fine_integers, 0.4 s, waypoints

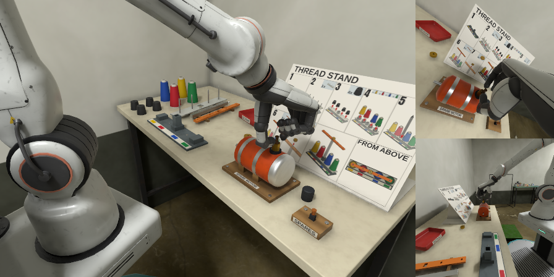R 440 -282 132, 8 -4 -100, 88 -46 9, 9, tips 24 44 154, 25 87 156, 9 62 105, -14 57 94, -30 55 84. Base. Camera -113 -430 431, 75 48 -46, 54 -84 -1
44045,-28197,13159,26155,15912,687,917,2428,4398,15447,2498,8727,15632,887,6163,10532,-1418,5692,9366,-3002,5545,8441,0,0,0

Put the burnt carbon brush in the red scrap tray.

44052,-28201,13159,26154,15911,688,0,2429,4936,15452,2628,7925,15670,894,6221,10503,-1442,5698,9366,-3028,5551,8455,-6,-2,0
